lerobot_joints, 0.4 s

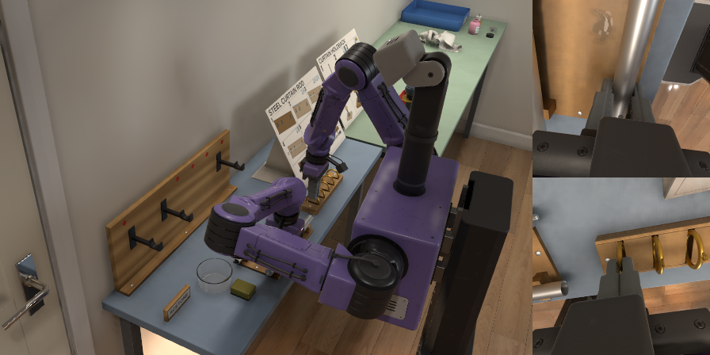R joints 149 -8 -24 132 50 -33 -43, 356 -354 58, 0 0 -100, -7 -100 0, 5. L joints 98 4 72 104 -62 -84 28, 350 -77 33, 1 0 -100, -100 7 -1, 21. Torso joints 702. Base. Camera -23 1049 1073, 30 -78 -55, -92 -38 4
{"right_j1.pos": 149.4, "right_j2.pos": -7.6, "right_j3.pos": -24.0, "right_j4.pos": 132.3, "right_j5.pos": 49.9, "right_j6.pos": -32.6, "right_j7.pos": -43.4, "right_grip.pos": 6, "left_j1.pos": 98.2, "left_j2.pos": 4.3, "left_j3.pos": 71.5, "left_j4.pos": 103.7, "left_j5.pos": -62.1, "left_j6.pos": -84.2, "left_j7.pos": 27.9, "left_grip.pos": 22, "t1.pos": 702.2, "forward.pos": 0.0, "left.pos": 0.0, "turn_left.pos": 0.0}

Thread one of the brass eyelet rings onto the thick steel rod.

{"right_j1.pos": 149.3, "right_j2.pos": -7.4, "right_j3.pos": -23.9, "right_j4.pos": 132.2, "right_j5.pos": 50.0, "right_j6.pos": -32.4, "right_j7.pos": -43.6, "right_grip.pos": 0, "left_j1.pos": 103.2, "left_j2.pos": 10.6, "left_j3.pos": 75.9, "left_j4.pos": 105.1, "left_j5.pos": -53.3, "left_j6.pos": -90.2, "left_j7.pos": 24.7, "left_grip.pos": 0, "t1.pos": 702.5, "forward.pos": 0.0, "left.pos": 0.0, "turn_left.pos": 0.0}
